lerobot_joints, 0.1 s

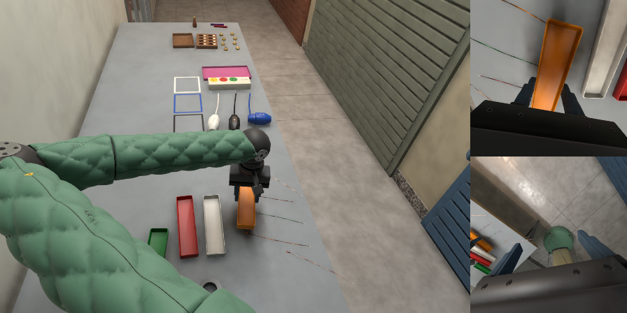R joints 101 28 -83 112 -76 97 -95, 641 31 371, 0 0 -100, 0 -100 0, 110. L joints 78 85 -95 119 80 -76 60, 576 527 44, 0 0 -100, -40 92 0, 49. Torso joints 699. Camera 34 334 751, 66 29 -69, 45 -89 5
{"right_j1.pos": 101.5, "right_j2.pos": 27.9, "right_j3.pos": -83.2, "right_j4.pos": 111.8, "right_j5.pos": -76.3, "right_j6.pos": 97.3, "right_j7.pos": -94.6, "right_grip.pos": 100, "left_j1.pos": 77.8, "left_j2.pos": 84.6, "left_j3.pos": -95.0, "left_j4.pos": 119.4, "left_j5.pos": 79.9, "left_j6.pos": -75.5, "left_j7.pos": 59.9, "left_grip.pos": 45, "t1.pos": 699.3}

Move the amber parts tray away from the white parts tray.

{"right_j1.pos": 101.4, "right_j2.pos": 27.9, "right_j3.pos": -83.2, "right_j4.pos": 111.8, "right_j5.pos": -76.3, "right_j6.pos": 97.3, "right_j7.pos": -94.6, "right_grip.pos": 100, "left_j1.pos": 79.1, "left_j2.pos": 85.2, "left_j3.pos": -93.0, "left_j4.pos": 119.3, "left_j5.pos": 81.9, "left_j6.pos": -78.2, "left_j7.pos": 58.5, "left_grip.pos": 41, "t1.pos": 699.3}
